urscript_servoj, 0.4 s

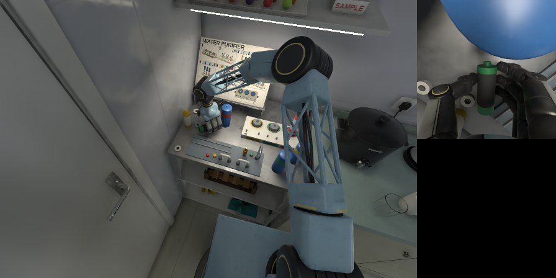R joints -9 61 38 87 -56 53 -148, 713 388 829, 9 -12 -99, -78 -63 0, 36, tips 0 -30 175, 30 29 178, 0 29 177, -30 29 177. Torso joints 532. Base. Camera 11 222 1674, 57 15 -81, 25 -97 0
servoj([-0.1654, 1.0671, 0.6711, 1.5117, -0.9709, 0.9288, -2.5819])
rq_move(195)
set_thumb([0.000, -0.030, 0.175])
set_index([0.030, 0.029, 0.178])
set_middle([0.000, 0.029, 0.177])
set_ring([-0.030, 0.029, 0.177])
set_torso([0.532])
set_base([0.000, 0.000, 0.0000])

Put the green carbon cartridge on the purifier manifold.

servoj([-0.1622, 1.0555, 0.6775, 1.5123, -0.9618, 0.9390, -2.5892])
rq_move(220)
set_thumb([0.000, -0.013, 0.170])
set_index([0.030, 0.018, 0.176])
set_middle([0.000, 0.019, 0.175])
set_ring([-0.030, 0.019, 0.175])
set_base([0.000, 0.000, 0.0001])
